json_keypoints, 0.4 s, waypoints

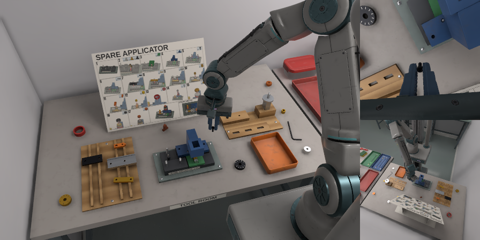R 478 155 900, 0 -1 -100, 38 93 -1, 9. Base. Camera -194 429 1677, 68 -16 -72, -25 -97 -2
{"arm": {"points": [477.5, 156.5, 1020.3, 472.5, 142.1, 900.4, 483.3, 168.6, 900.2]}, "base": [0.0, 0.0, 0.000]}

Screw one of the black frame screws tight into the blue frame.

{"arm": {"points": [453.0, 192.6, 1010.9, 455.3, 182.4, 891.0, 451.4, 202.0, 890.9]}}
